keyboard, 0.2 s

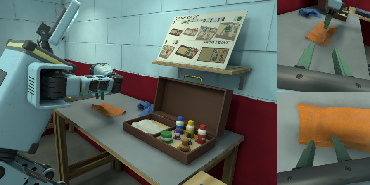R -265 397 1356, 9 100 5, 86 -5 -51, 40. L -472 353 1491, 83 25 -50, -52 1 -85, 41. Base. Camera 477, 1 25 97, 100 -3 0

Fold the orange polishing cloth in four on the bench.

R> a5 f3 w11 e6 j2
